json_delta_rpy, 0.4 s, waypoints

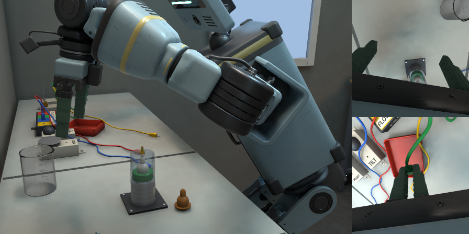R 600 -117 998, 10 20 -97, -12 -97 -21, 10. L 482 469 1074, 17 1 -99, 0 -100 -1, 110. Base. Camera 295 1112 1273, -2 -96 -29, -100 2 1

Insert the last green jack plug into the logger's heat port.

{"right": {"position": {"x": 80.8, "y": -26.8, "z": 5.4}, "rotation": {"roll": -4.8, "pitch": -18.8, "yaw": 10.2}, "grip": 0.00}, "left": {"position": {"x": 0.4, "y": -0.3, "z": 1.3}, "rotation": {"roll": 0.0, "pitch": -0.1, "yaw": 0.0}}, "base": {"forward": 0.1, "left": 0.1, "turn_left": 0.0}}
